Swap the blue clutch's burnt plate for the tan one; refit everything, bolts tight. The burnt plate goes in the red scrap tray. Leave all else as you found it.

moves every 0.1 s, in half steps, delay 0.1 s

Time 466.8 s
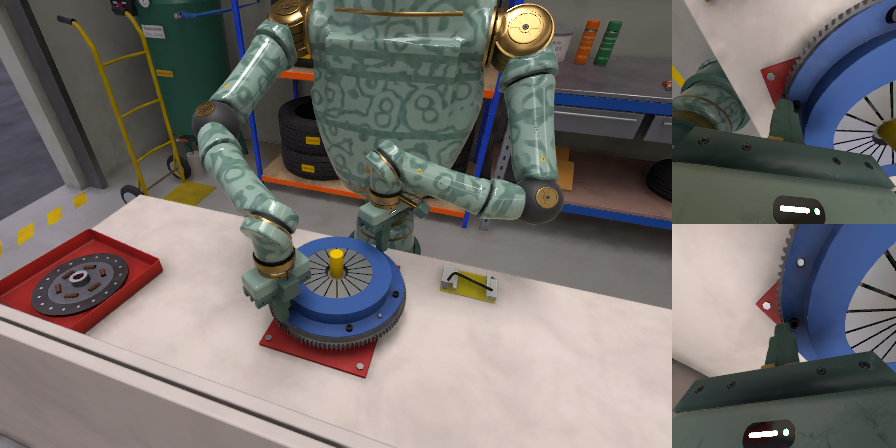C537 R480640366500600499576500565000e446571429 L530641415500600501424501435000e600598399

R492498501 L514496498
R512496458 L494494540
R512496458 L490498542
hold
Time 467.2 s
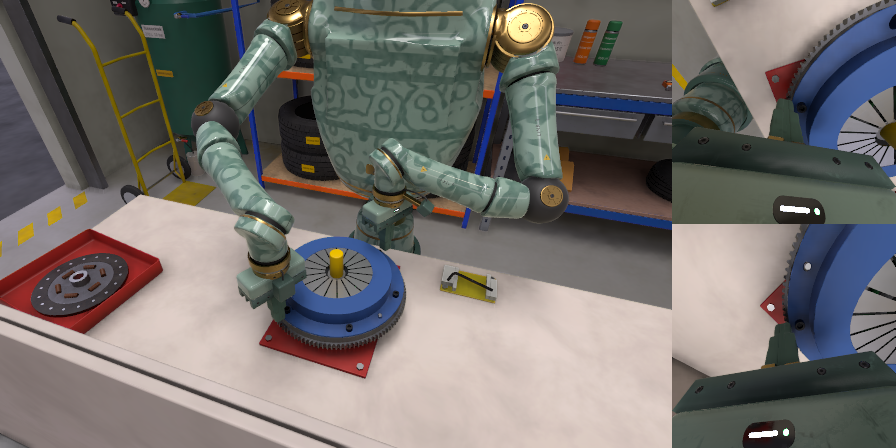C537 R479640364501600500576499565000e446571429 L532640417500600500424500435000e602597398

R499498498
hold
L501500502
R503500497 L497502503
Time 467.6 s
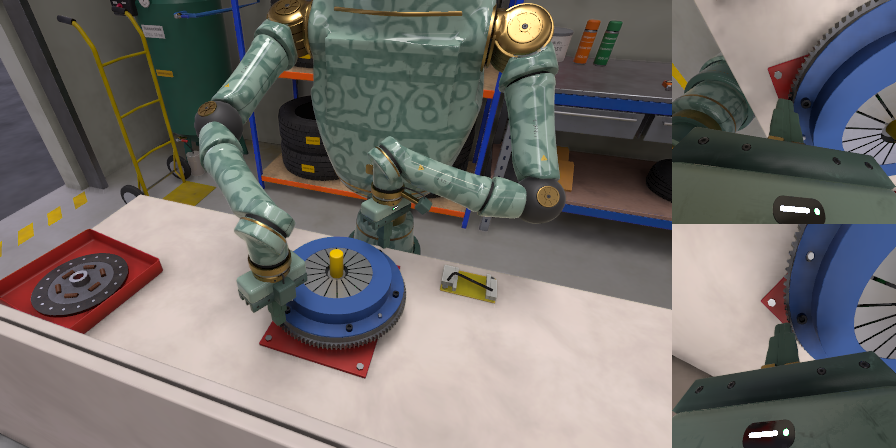C537 R479639363500600500576500565000e448571427 L531640417500600500424500435000e601597399

R505502498 L493502503
R510502513 L491500489e495504502
R509500531 L494500472
R490498542 L510500463
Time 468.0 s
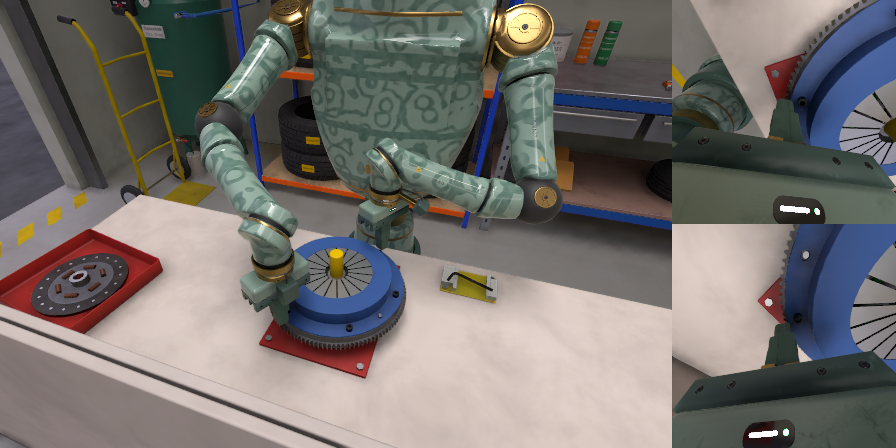C537 R481640364500600500576500565000e448571428 L530641416500600500424500435000e600598399

R478498538 L525498467
R495498498 L511498500
R518498457 L487498541
R520500471 L480500529
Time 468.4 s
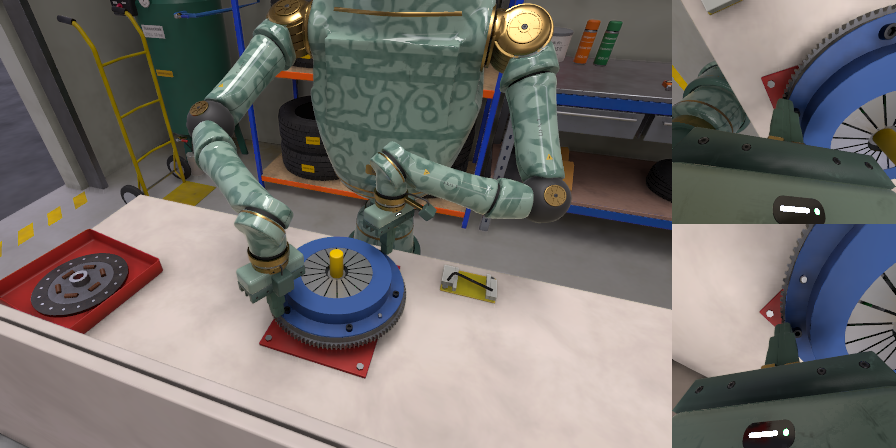C537 R479640366500600500576500565000e443572431 L532641414500600500424500435000e603597398

R512500512 L489500490
R488500538 L509498465e519496498
R477498537 L525498467
R495498498 L512498501
